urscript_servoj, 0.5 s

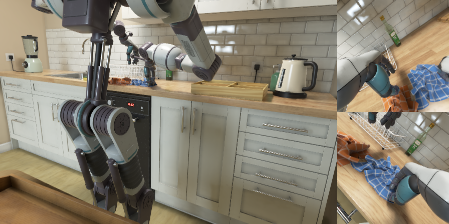R joints 63 10 -73 99 20 -84 61, 624 216 936, 3 0 -100, 96 28 3, 13, tips 21 41 153, 29 75 154, 6 74 154. L joints 119 71 -120 110 62 -49 51, 680 403 1073, 0 1 -100, -100 0 0, 46, tips 21 -25 153, 30 -91 154, 6 -91 154. Torso joints 552. Base. Camera -654 -606 1128, 86 45 -25, 47 -88 3
servoj([1.0988, 0.1731, -1.2828, 1.7216, 0.3433, -1.4606, 1.0585]) # right
rq_move(227) # right
set_thumb([0.021, 0.041, 0.153]) # right
set_index([0.029, 0.075, 0.154]) # right
set_middle([0.006, 0.074, 0.154]) # right
servoj([2.0710, 1.2332, -2.1020, 1.9112, 1.0811, -0.8484, 0.8969]) # left
rq_move(157) # left
set_thumb([0.021, -0.025, 0.153]) # left
set_index([0.030, -0.091, 0.154]) # left
set_middle([0.006, -0.091, 0.154]) # left
set_torso([0.552])
set_base([0.000, 0.000, 0.0000])

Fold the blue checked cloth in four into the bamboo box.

servoj([1.0893, 0.1721, -1.2867, 1.7083, 0.3334, -1.4447, 1.0578]) # right
set_middle([0.006, 0.075, 0.154]) # right
servoj([2.0703, 1.2315, -2.1021, 1.9076, 1.0833, -0.8465, 0.8949]) # left
set_thumb([0.022, -0.024, 0.153]) # left
set_middle([0.005, -0.091, 0.154]) # left
